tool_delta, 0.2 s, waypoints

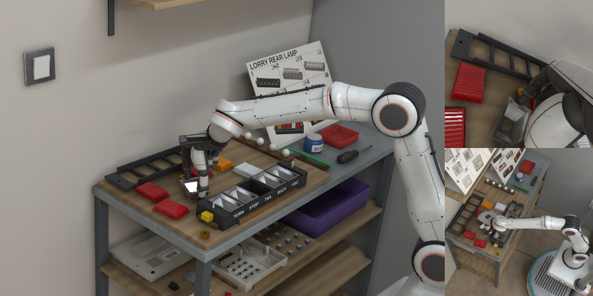R -10 909 1600, -1 100 1, -39 -2 92, 53, tips 21 14 177, 21 116 178, 9 62 99, -14 57 88, -30 56 80. Camera 969, 3 45 89, 100 -7 0

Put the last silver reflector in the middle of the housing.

R500500499500500500485t500504500i500497500m500500499r500501499l500501498
